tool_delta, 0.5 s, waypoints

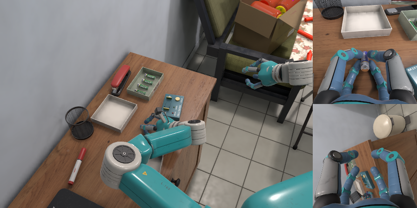R 315 793 768, -45 64 62, -31 54 -78, 38, tips 0 -26 123, 26 0 124, 0 26 123, -25 0 124. L -68 904 620, -76 47 45, 8 -61 78, 17, tips 0 15 121, 14 0 122, 0 -15 122, -15 0 122. Camera 926, -3 78 63, 100 4 0

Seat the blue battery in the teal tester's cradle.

R500501500499498499499t500501500i500500500m500500500r501500500 L503502498500500500516t500507501i509500501m500491501r492500501
